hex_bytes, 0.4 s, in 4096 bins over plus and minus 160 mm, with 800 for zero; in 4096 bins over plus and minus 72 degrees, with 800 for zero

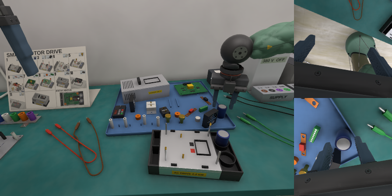R 270 339 462, 0 100 0, 94 0 -35, 48. L -255 68 216, 0 100 0, 99 0 16, 110. Camera 1251, -4 53 85, 100 7 0

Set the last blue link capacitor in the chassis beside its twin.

8018048CF800800800901800800800800800800000
